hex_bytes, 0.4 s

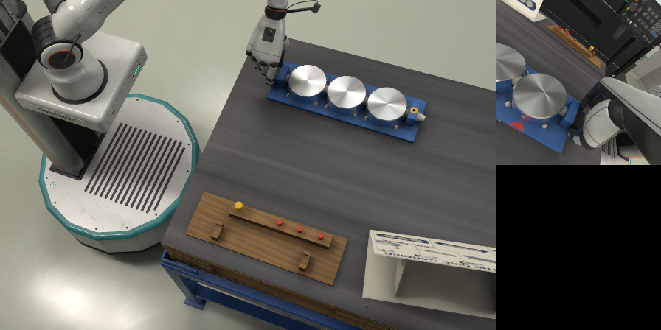R -45 1550 1068, 1 100 -1, -37 0 -93, 27, tips 19 35 176, 20 103 178, 9 64 89, -14 61 79, -31 59 72. Base. Camera 1748, -8 90 43, 100 9 0

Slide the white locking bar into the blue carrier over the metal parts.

800800800800800800C1E8077B18018008528008007FE8298037F981D8017F781A800800800
